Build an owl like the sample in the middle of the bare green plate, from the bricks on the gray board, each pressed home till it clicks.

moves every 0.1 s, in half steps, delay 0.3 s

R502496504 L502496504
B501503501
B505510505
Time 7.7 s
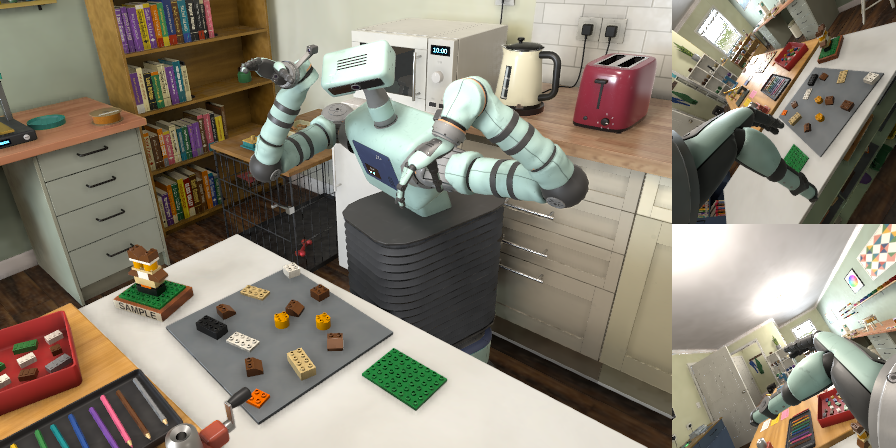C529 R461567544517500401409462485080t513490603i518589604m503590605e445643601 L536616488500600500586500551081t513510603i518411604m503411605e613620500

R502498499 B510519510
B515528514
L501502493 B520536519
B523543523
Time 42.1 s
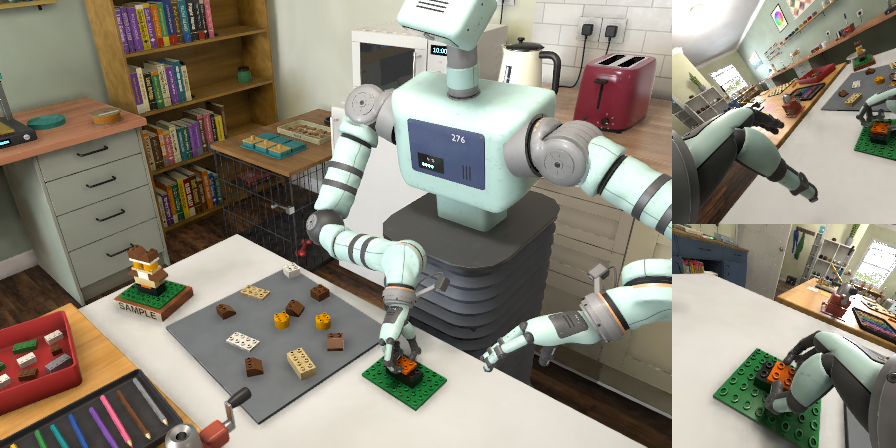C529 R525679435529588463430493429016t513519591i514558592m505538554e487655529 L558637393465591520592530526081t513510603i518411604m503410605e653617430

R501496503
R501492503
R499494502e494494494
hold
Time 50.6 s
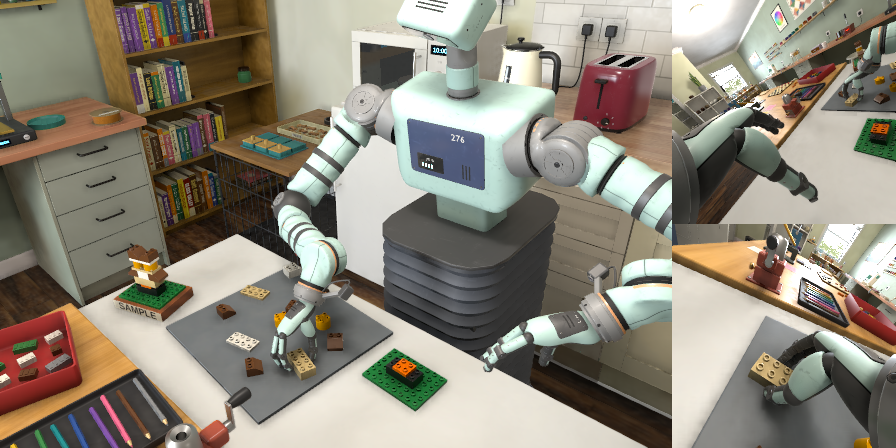C529 R475681444515595471412500452034t512516604i517562605m504563605e467646539 L558637393465591520592530526081t513510603i518411604m503410605e653617430

Rt500502500i500499500m499500500
Rt501507499i500497500
Rt501512498i500494499m500499499
Ri500493499m500497499
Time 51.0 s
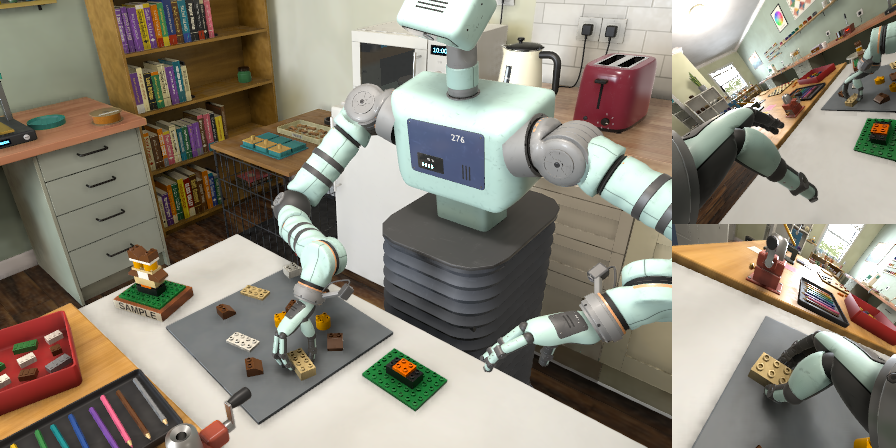C529 R475681444515595471412500452030t512517605i517560605m504559605e467646539 L558637393465591520592530526081t513510603i518411604m503410605e653617430

R499494502t500511498i500492498m501495499
R502486501
R509474500
R524462498500498500500m500496499e499492486
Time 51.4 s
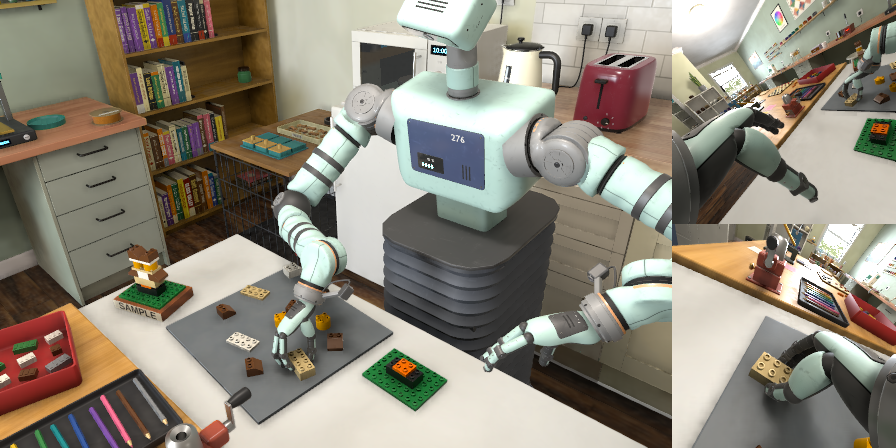C529 R475681444515595471412500452027t513519604i518559605m503560605e467646539 L558637393465591520592530526081t513510603i518411604m503410605e653617430

R541454496500494500500
R567454492500488500500
R587458489500484500500
R595468487500484500500
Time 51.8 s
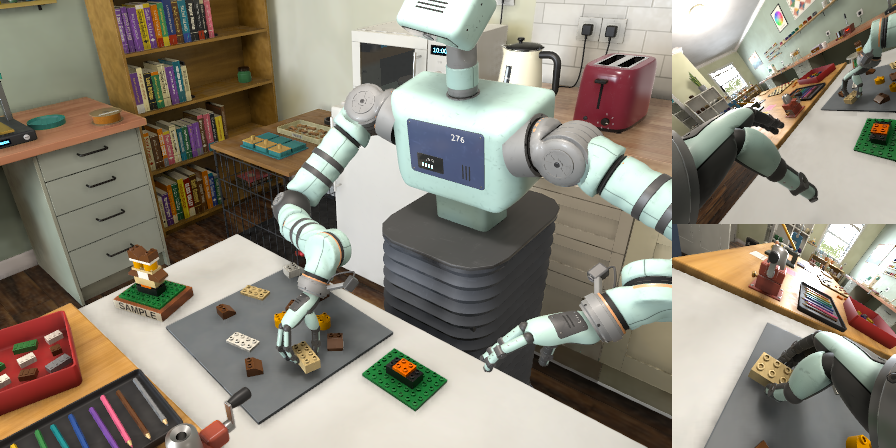C529 R478675443516595472413500451027t512519605i518559605m504559605e467646538 L558637393465591520592530526081t513510603i518411604m503410605e653617430

R597478486500484500500e536502456
R600486486500484500500e538500457
R599496487500484500500e542502462
R588506488498486499500e538502469
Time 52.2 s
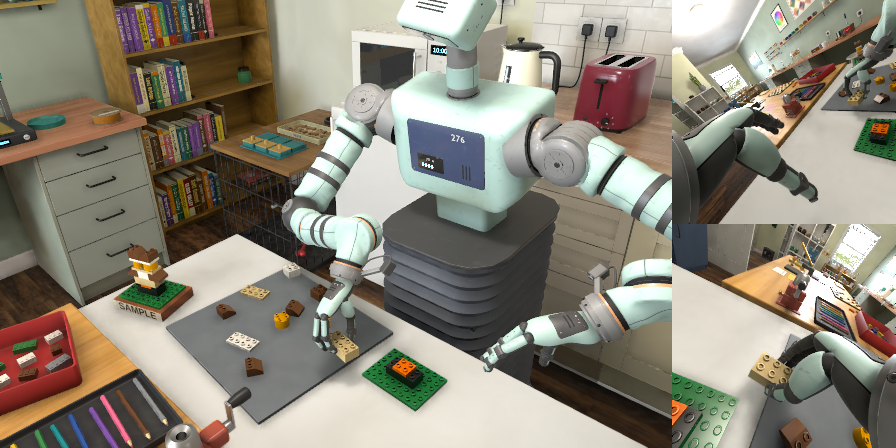C529 R498668440519595474419500442027t512519605i518559605m504559605e473647530 L558637393465591520592530526081t513510603i518411604m503410605e653617430

R572516490498486499500
R549520495500490500500
R525520500500494500500
R511514501
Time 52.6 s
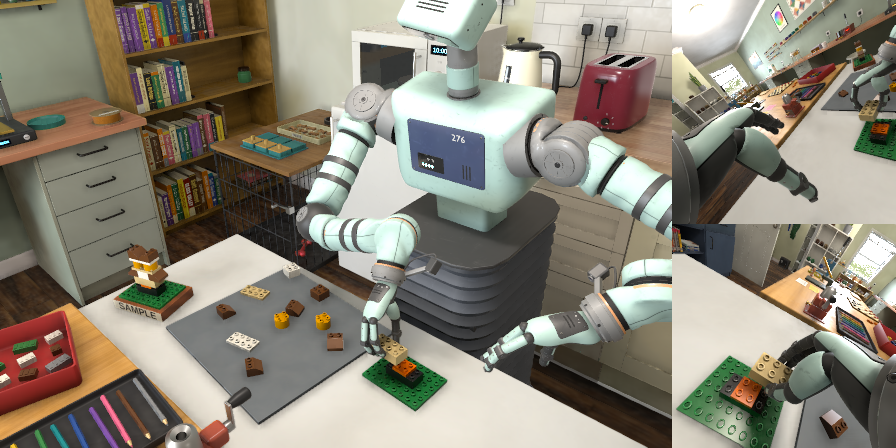C529 R518668436521595476426499433027t512519605i518559605m504559605e482647522 L558637393465591520592530526081t513510603i518411604m503410605e653617430

R502506501
Rt502512498
hold
hold
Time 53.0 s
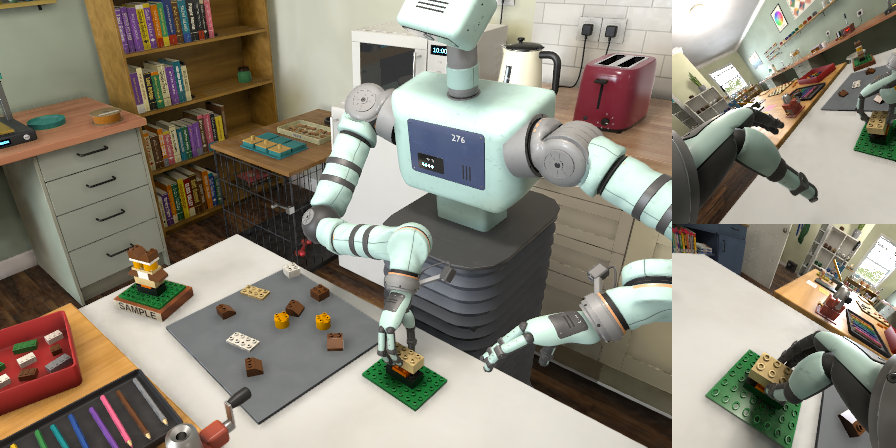C529 R523672436522595477429499430027t512519605i518559605m504559605e485648521 L558637393465591520592530526081t513510603i518411604m503410605e653617430

R499500502501502498500
R499504502503502499500
hold
R501500503
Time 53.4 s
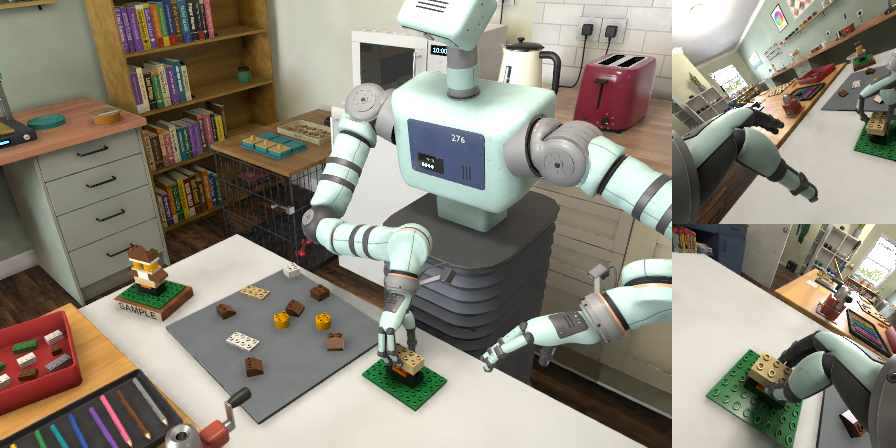C529 R523673436522595477429499430027t513519605i518559605m504559605e485648521 L558637393465591520592530526081t513510603i518411604m503410605e653617430

R501502503
R501502503
hold
hold
